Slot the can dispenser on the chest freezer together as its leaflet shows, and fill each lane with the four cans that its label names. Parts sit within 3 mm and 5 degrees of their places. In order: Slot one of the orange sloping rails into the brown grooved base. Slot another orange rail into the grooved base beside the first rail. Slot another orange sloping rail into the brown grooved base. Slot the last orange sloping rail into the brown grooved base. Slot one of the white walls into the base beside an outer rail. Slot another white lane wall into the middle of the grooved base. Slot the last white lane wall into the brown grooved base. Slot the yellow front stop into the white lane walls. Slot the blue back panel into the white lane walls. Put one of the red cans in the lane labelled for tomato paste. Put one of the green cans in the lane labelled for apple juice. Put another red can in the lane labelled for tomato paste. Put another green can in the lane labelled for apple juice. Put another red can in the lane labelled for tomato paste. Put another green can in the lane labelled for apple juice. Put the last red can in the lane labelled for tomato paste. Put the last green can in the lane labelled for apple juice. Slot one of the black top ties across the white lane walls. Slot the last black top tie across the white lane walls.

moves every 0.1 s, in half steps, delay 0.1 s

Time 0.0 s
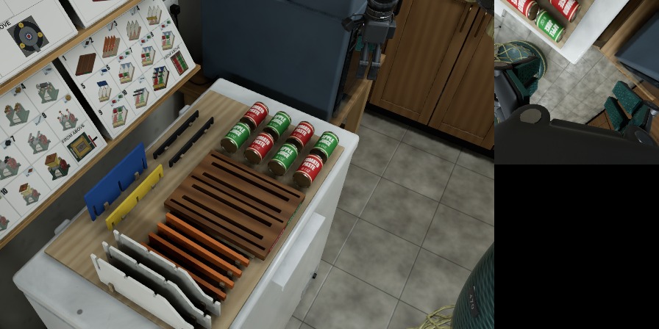C549 R585694511499600500514500599112e596578405

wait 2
R500500498
R499504494500502498500e500500500
R498506490497504496500
R496508489497504496500e500500502
R495512485497504494500e505498503
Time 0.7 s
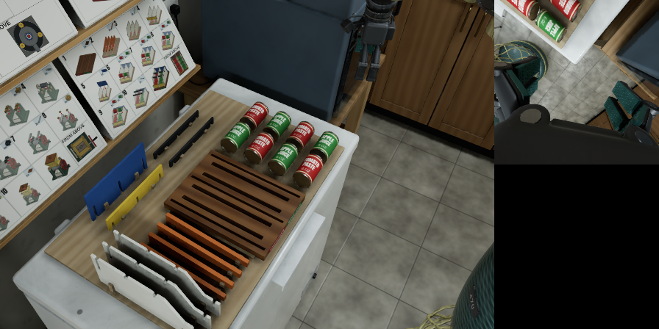C549 R585695510501600499516501599112e596578405

R495514483497506493500e505498503
R494516479497508493500e502498502
R493518475497508493500e502498502
R493518473498508490500e502498502
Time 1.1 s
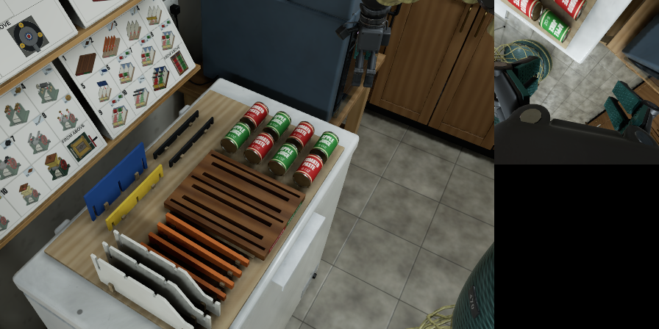C549 R583698506505600497520502598112e596578406

R492520471498510488500e503498504
R492522469497512486500e503500506
R492524467497512486500e503500506
R491522465499510486500e503498504
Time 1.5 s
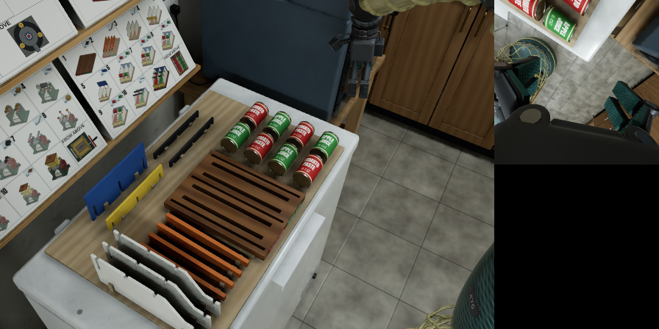C549 R582702500514599494528502596112e597577406

R493522463501510485500e505496503
R492522461501512484500e505498505
R490522459503512483500e505498505
R488522460505512483500e505496505
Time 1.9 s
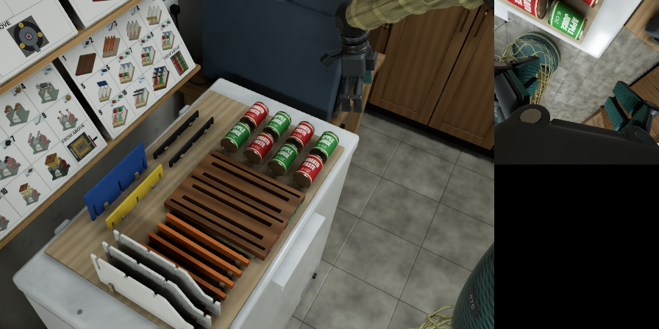C549 R580707493523597493535498594112e597577407

R490520459507512484500e505496505
R490520459509510484500e507496505
R490518457511510486500e509496504
R488518458515510485500e509496504
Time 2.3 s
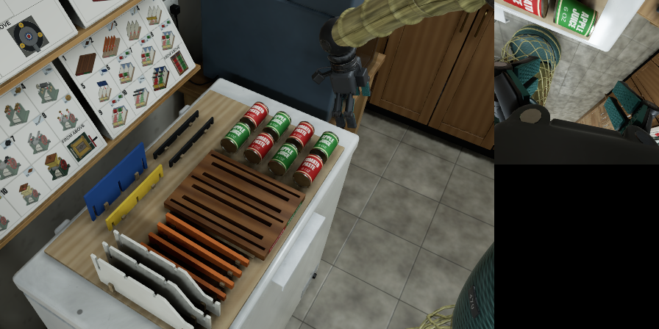C549 R577712483536593496543488589112e598577407

R486516458518510486500e507496505
R484514458518508488500e507496505
R484512458518508490500e509496506
R482512459521508494500e509496506
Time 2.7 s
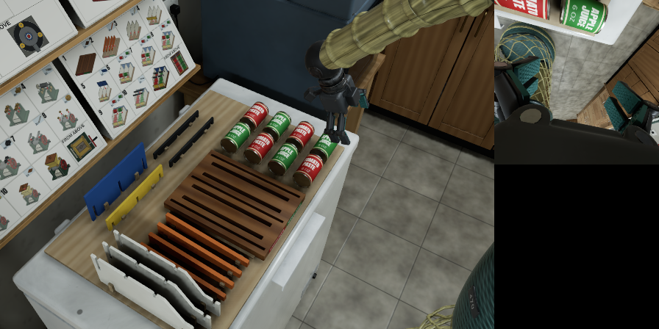C549 R574716474545589505547472583112e599576407

R480510459524506495500e509494504
R478508459524504499500e509494504
R476506460525504501500e511494506
R476504460525504505500e511496506
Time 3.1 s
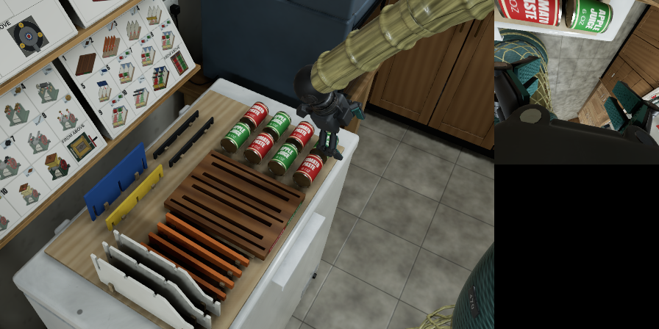C549 R570718465549585518550456575112e601575408

R473504456526504507500e511496504
R471504457525502512500e509496504
R469502455525502513500e511494506
R467498455523502516500e511494506
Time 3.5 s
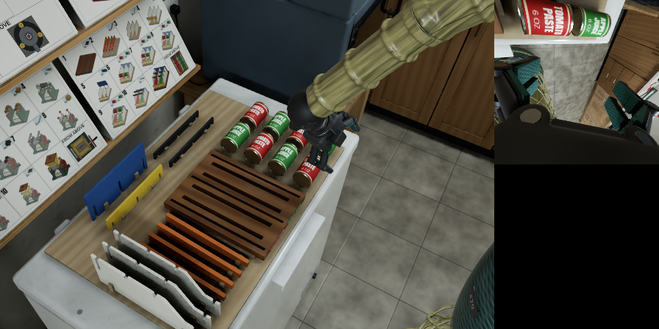C549 R565719457547583531553445565112e603574408

R467498455522500520500e511494504
R467498453521500522500e511494504
R466496452519500523500e511496504
R466494450517500525500e511496504
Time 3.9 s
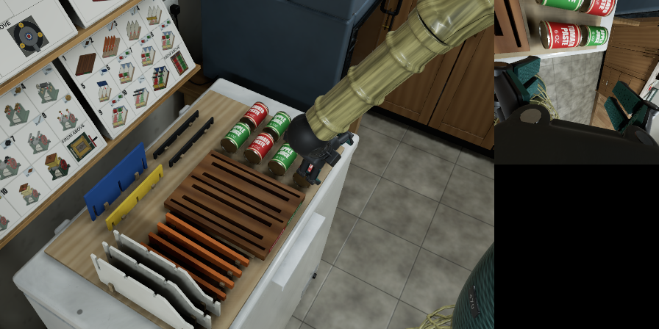C549 R557719446535581547562442553112e605573408

R465492448516500528500e511494504
R467492447512500528500e511494504
R467490447509498527500e511496504
R470490449507498527500e511496506
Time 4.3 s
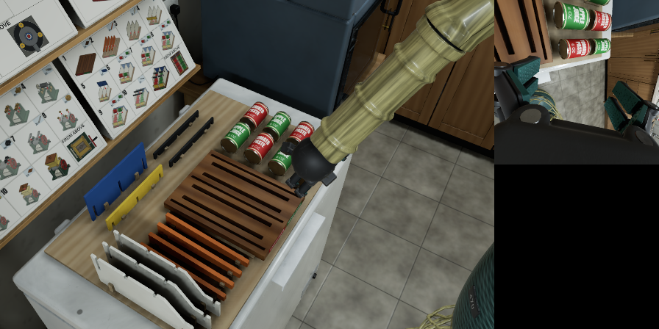C549 R550717435519580557573450546112e607572408

R472490448506500529500e511496506
R474490448503500528500e511496504
R474488448501498526500e509496502
R476488452501498526500e509496502
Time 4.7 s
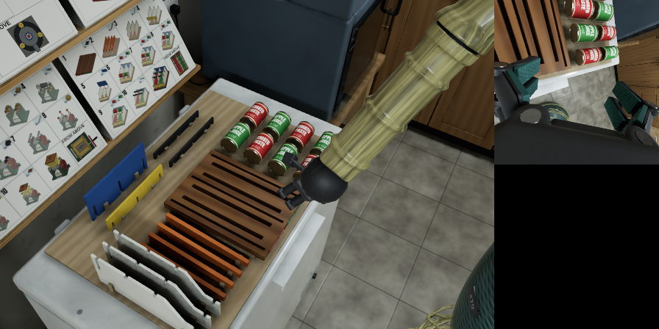C549 R543715423502579561582464544112e609571409

R479488453501498524500e509496502
R481488455498498523500e509496502
R483488456496498521500e509496504
R486488460498498519500e507496503
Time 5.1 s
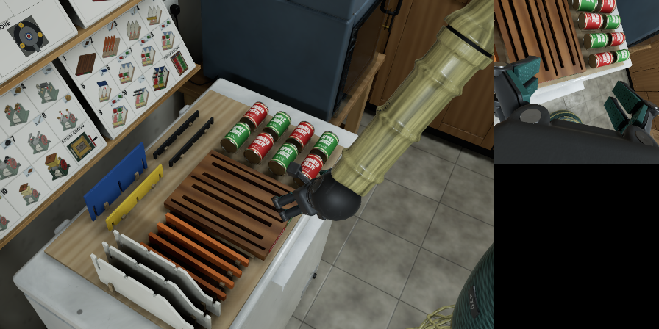C549 R538712413487578561587479545112e611571408

R489490465497500517500e507498503
R490490467497500515500e507498503
R492492471496498513500e505498503
R493492477496498511500e505496503
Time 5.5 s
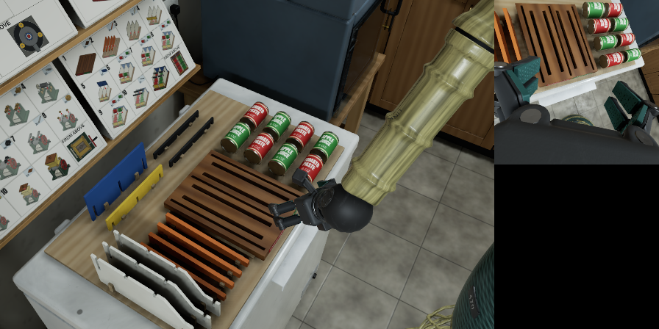C549 R536710405477577560589492545112e612570409

R494494481498498509500e502498502
R497496486497500507500e502500502
R498498490499500504500e502500502
hold
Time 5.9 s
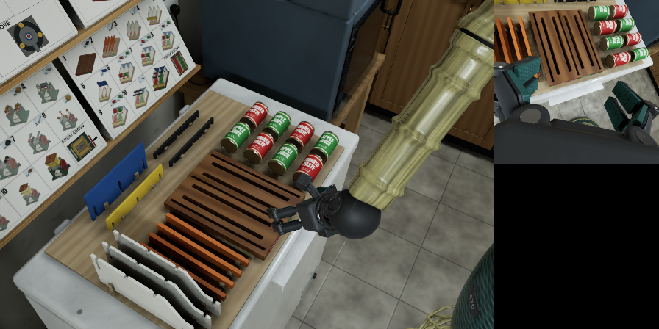C549 R535709400471576558589499546112e613570409

hold
hold
B503500500
B510500500
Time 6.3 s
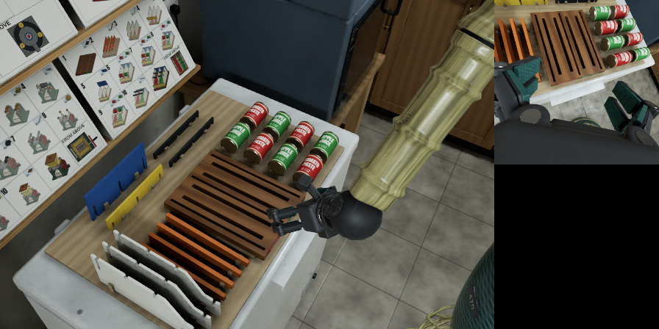C549 R534708400470576558589500546112e613570409

B515500500
B512500500
hold
hold
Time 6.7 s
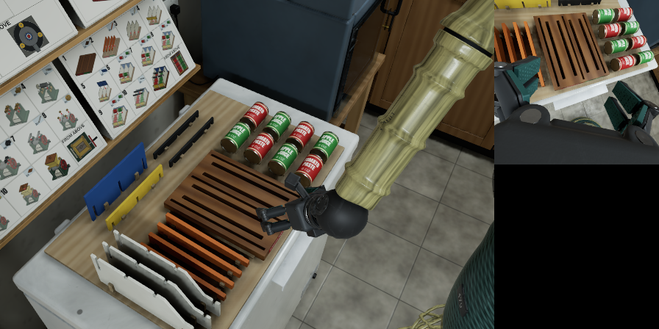C549 R529709401471576558589499546112e608570410

hold
hold
hold
hold
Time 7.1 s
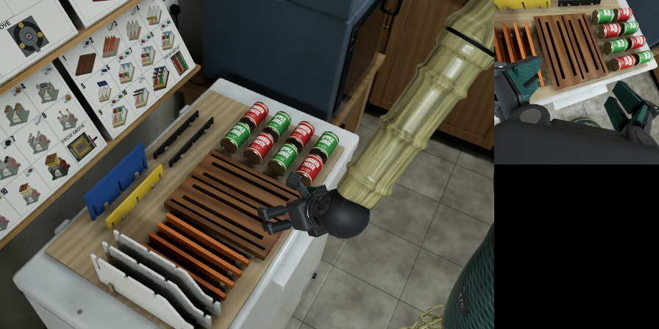C549 R529709401470576558589500546112e608570410

hold
hold
hold
R486510501495494495500
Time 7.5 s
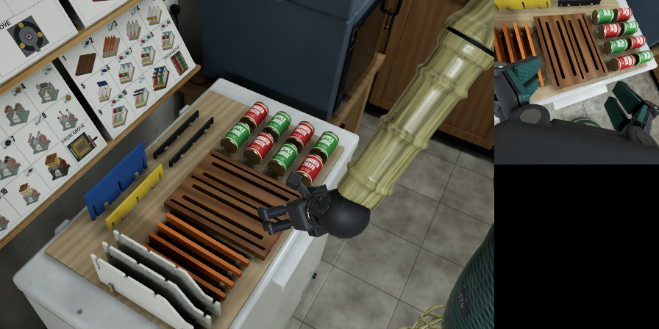C549 R529708401470576558589500546112e608570410

R471520499488488488460
R462530501482484483460
R458534502480482483460e453534593
R455534500480480483460
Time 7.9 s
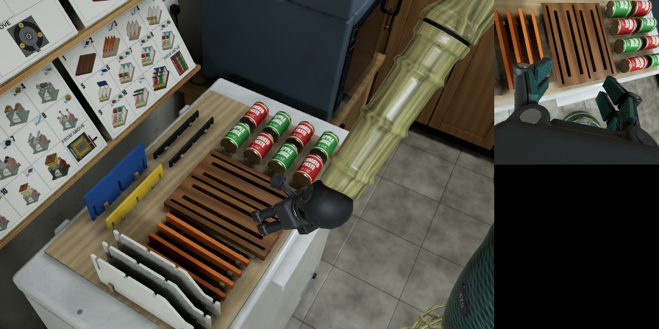C549 R523713401473584547584496554073e602573419

R455532500480480481460
R455532500480480481470
R455532500480480481500e454556590
R457534500480480483500e454562588
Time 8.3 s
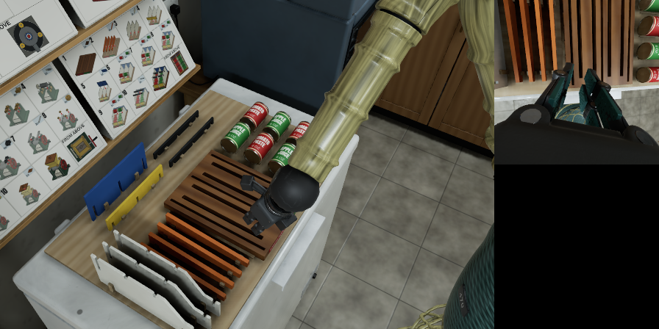C549 R513720401479593531574494567022e592583439

R457534500480482483500e455566584
R455534500480482481500
R455532499478480482500
R457532500480480483500
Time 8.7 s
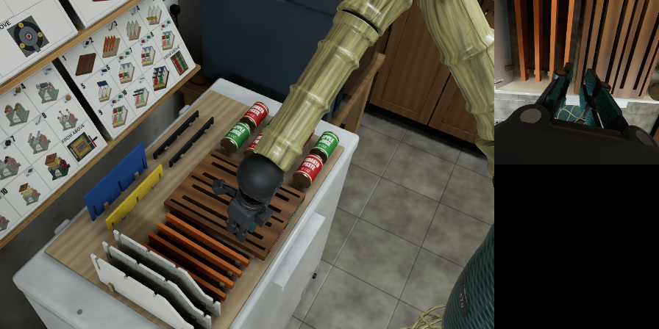C549 R504727401489598514563495578022e581597457

R462530501481482485500
R469524500486486489500
R480514500490490492500e479544528
R489506498
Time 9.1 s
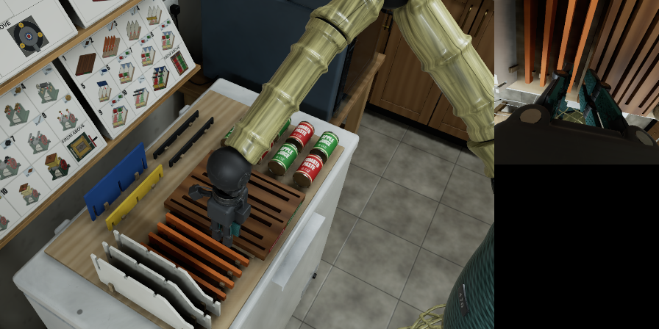C549 R496733401499600501553499585022e573611468

hold
R502500500
R502500500
R498502502
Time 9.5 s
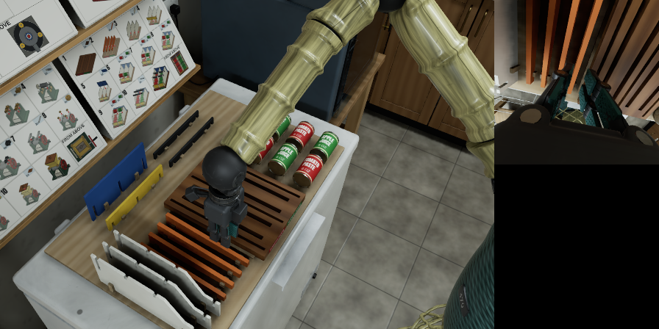C549 R495734401500600500552500586022e572614470

R483512509
R467524519
R454538525e473538505
R450546528
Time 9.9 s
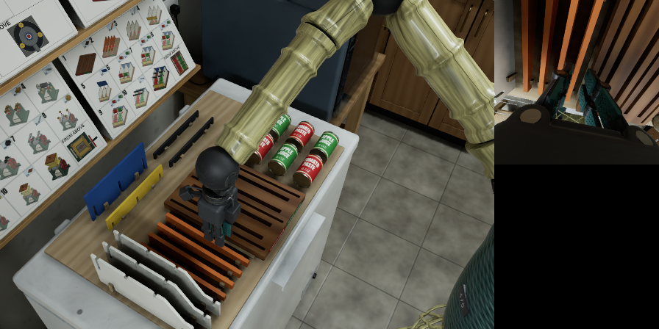C549 R490737404500600500552500586022e570616469

R467548521
R487542507500500500500
R498526498
R500514498
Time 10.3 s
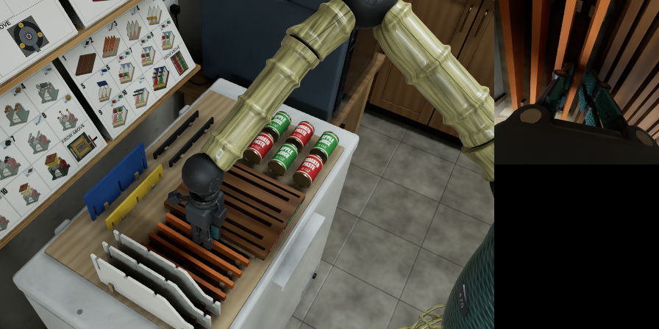C549 R484747407501600500552500586022e564624470

R500504500
hold
hold
R500498500500500500478
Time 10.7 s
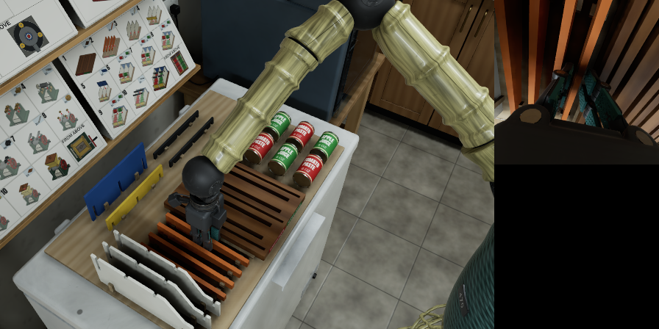C549 R484748408500600500552500585022e563624469

R500500500
hold
hold
hold
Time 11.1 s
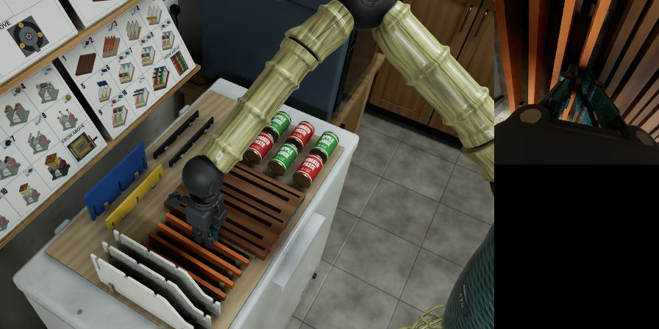C549 R484748408500600500552500585009e564624469

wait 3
R500480498
R500458500e516486509
R503444504e525480515
R509446513e530478519
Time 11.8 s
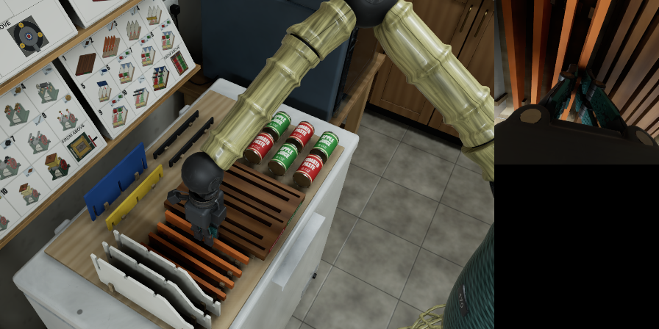C549 R484744408500600500552500585009e565623470

R519462535500500502500e540478529
R529482555503500504500e547484542
R535498563503500506500e546492546
R532508559
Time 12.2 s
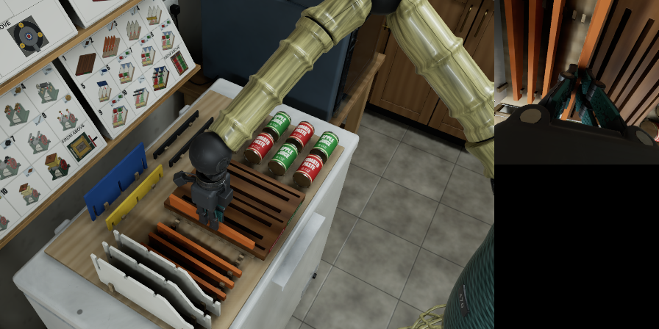C549 R488736415498600501552500585009e573618476

R520516539502500502500
R510520518
R503512506
R502504502
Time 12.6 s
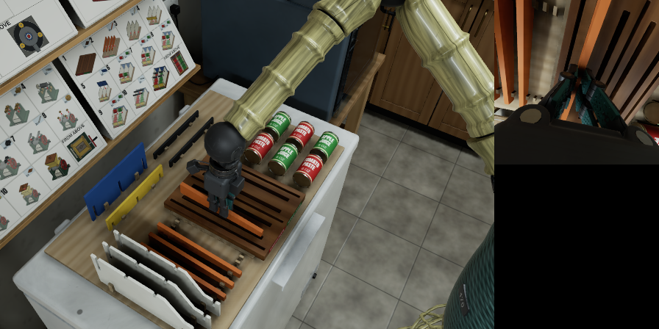C549 R493738424496600502552501585009e579618482

hold
hold
hold
R500502500498500502500
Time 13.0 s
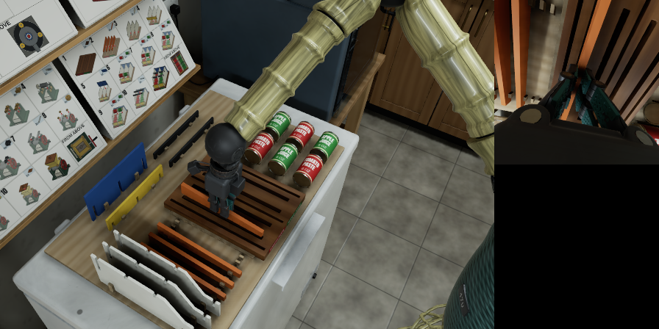C549 R493740424496600502552500585009e579618482

R500504500497500505500
R500508502496500503500
R500508500
R500508498
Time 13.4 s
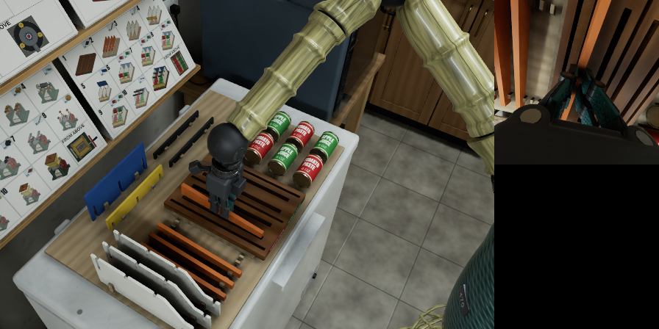C549 R493741425495600500552503585009e579619483

R502508498
R504508497
R504506497
R502506498
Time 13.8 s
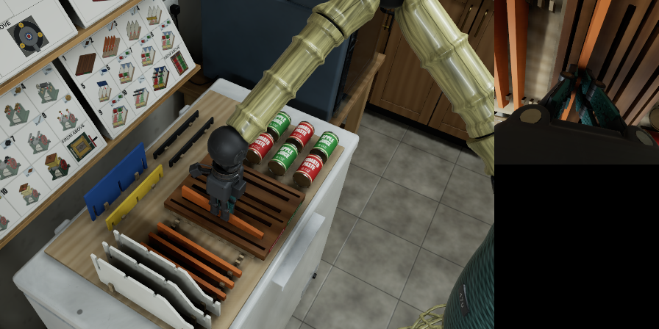C549 R493743424495600500552503585009e579620483

R502508498498500498500
R502510500497500494500
R500510500497500494500e494520509
R500510500499500496500
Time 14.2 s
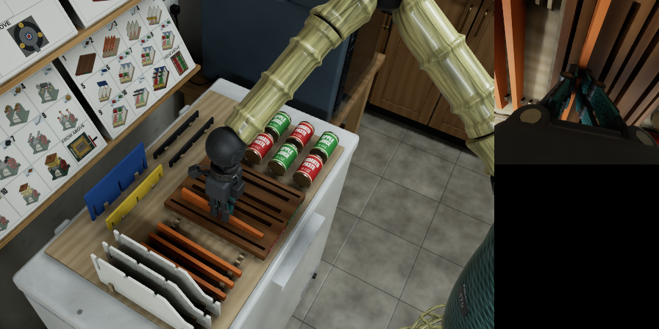C549 R493744424497600498552503585009e578621484

R500508500500500498500
hold
hold
hold
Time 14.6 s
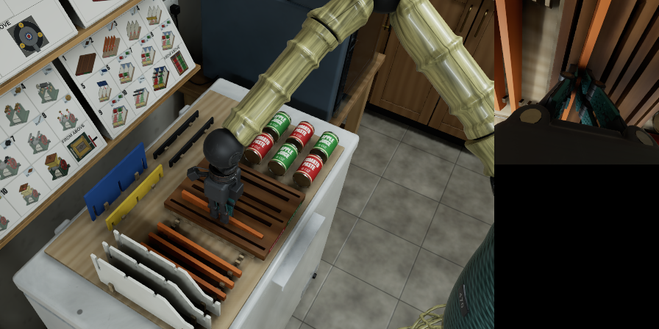C549 R493746424498600498552503585009e577624484

R500498500500500500513
hold
hold
hold
hold
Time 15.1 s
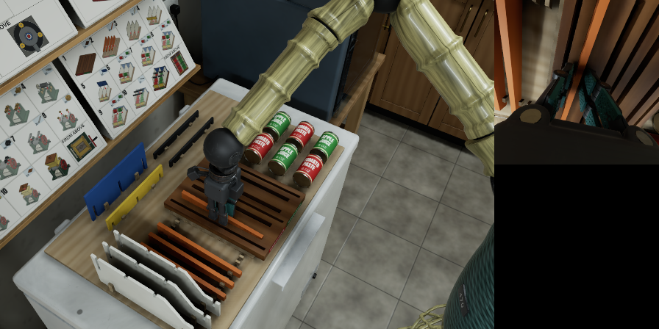C549 R493746425498600498552503585022e577624484

hold
R500480498
R500460498
R501444496e519482504
R500444488
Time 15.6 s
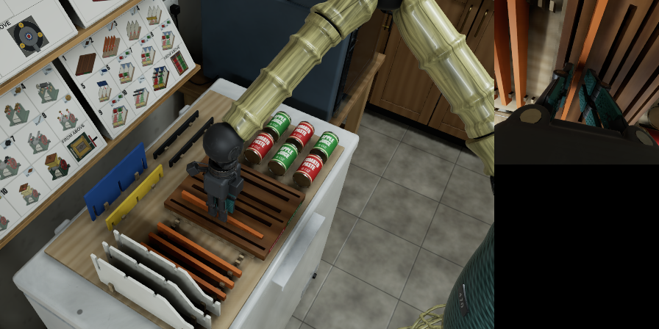C549 R493740424498600498552503585022e578622484

R497460462
R495480434502500498500e475482456
R493494412e460486442
R492498404502500498500e455488433
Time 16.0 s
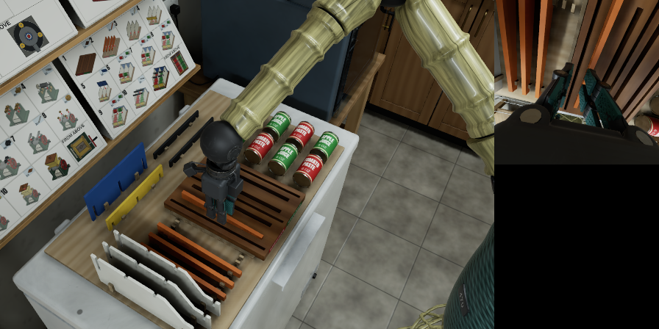C549 R493733417499600498552502585022e578617480

R493502414e457490437
R496502427502500500500e466494450
R496500450
R498500468
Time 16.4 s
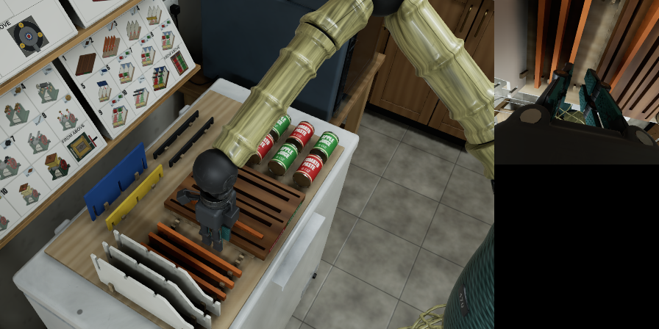C549 R491733397500600500552500585022e569615467

R499500486
hold
R500500500
hold
R498502500
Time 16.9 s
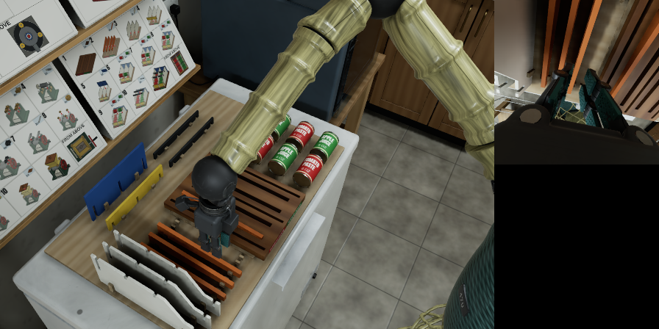C549 R491733394500600500552500585022e567615464

R483512509
R467524519
R454538525e474538503
R450546528e470544504
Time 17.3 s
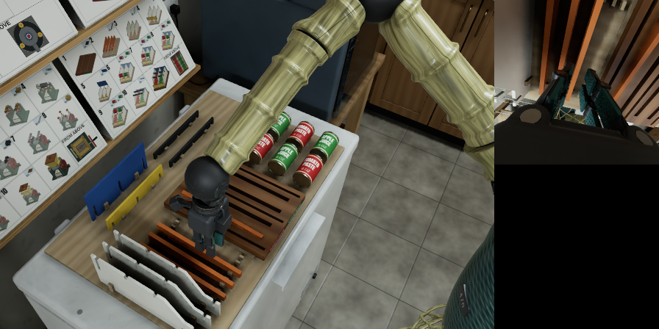C549 R487736396500600500552500585023e565617464

R469548520e474536501
R487542507e481524498
R498528500
R500514500
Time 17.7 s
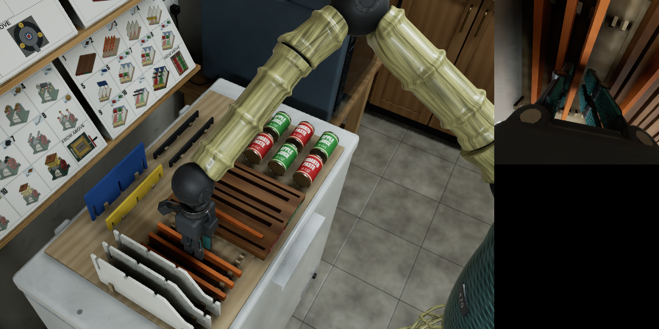C549 R480747400500600500552500585022e560625464

hold
hold
R502498498500500500478
hold
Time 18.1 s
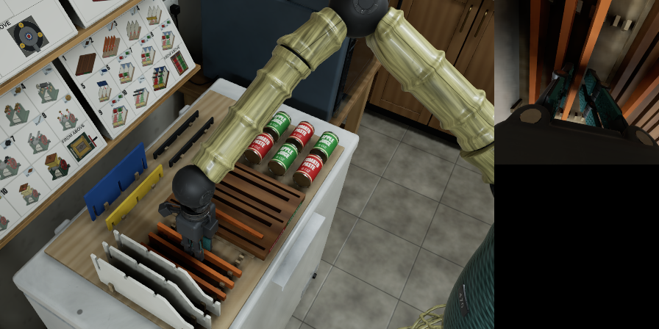C549 R480748400500600500552500585022e559626464

R500500500
hold
hold
hold
R500480500
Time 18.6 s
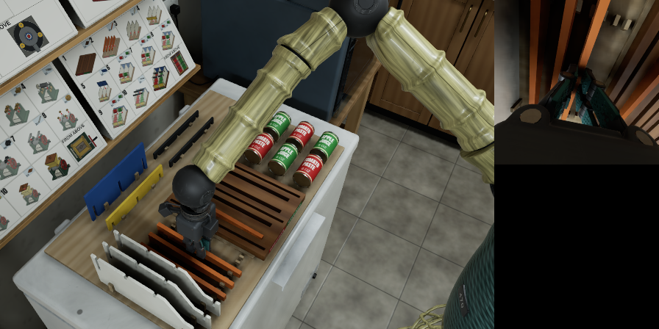C549 R480748400500600500552500585009e559626464

R500460500
R503444504
R508442511e528476517
R521450537500500502500e540478537
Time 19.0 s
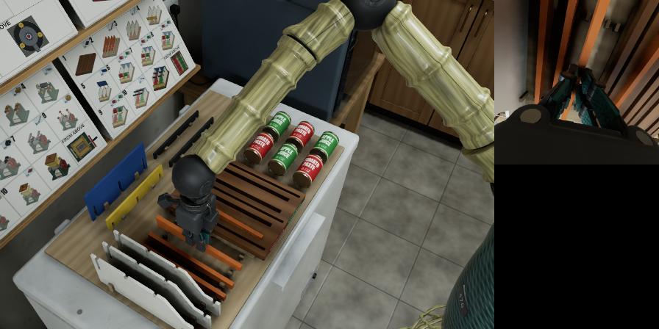C549 R480739401500600500552501585009e562622464

R534464561e553480553
R546472579500500502500e565484565
R549480586501500504500e572488568
R549490586501500504500e572492568
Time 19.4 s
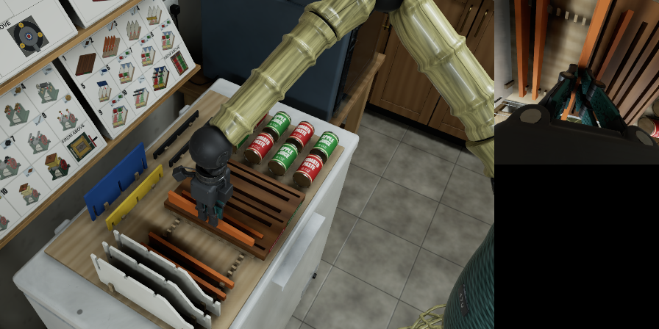C549 R487732413498600500552501585009e574617475

R549502584501500504500e565500563
R538522568e544508549
R527538546e520516531
R515540524502500500500e505514515
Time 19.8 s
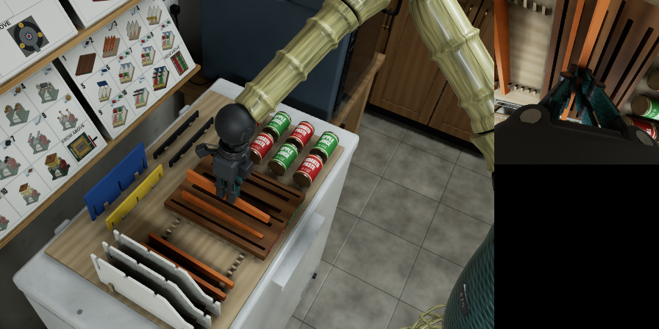C549 R497734431494600499552503585009e588617489

R506528511
R503512504
hold
hold
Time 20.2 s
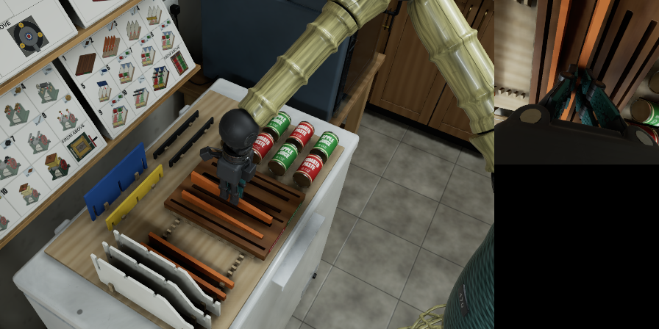C549 R499739434494600500552503585009e588620491

hold
hold
R500498498
hold
R500498498
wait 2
R500502500
R500506500496500503500
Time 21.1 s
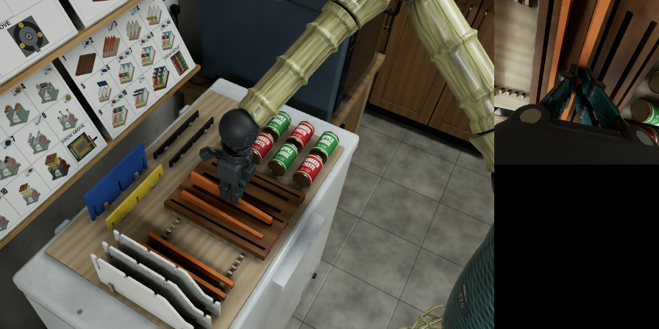C549 R499739434494600500552503586009e588619491

R500508500
R500510500
R500510498
R501508496
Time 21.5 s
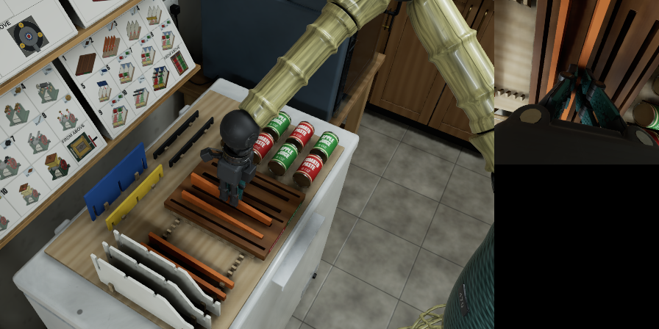C549 R499741434493600498552505585009e588621492

R504508497
R504508497
R504508497
R502508498498500498500
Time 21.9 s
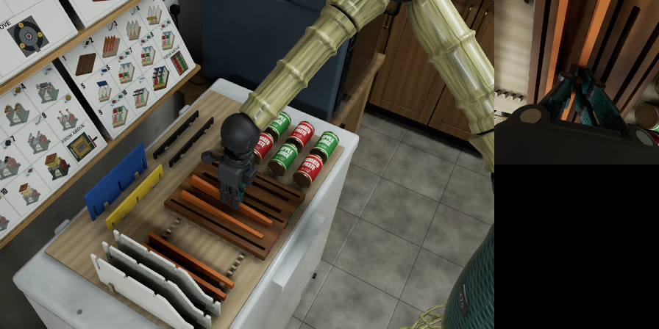C549 R499743434493600499552505585009e587621491

R500510498497500496500
R500510498497500494500
R500510498497500496500
R500508498498500498500e496516509
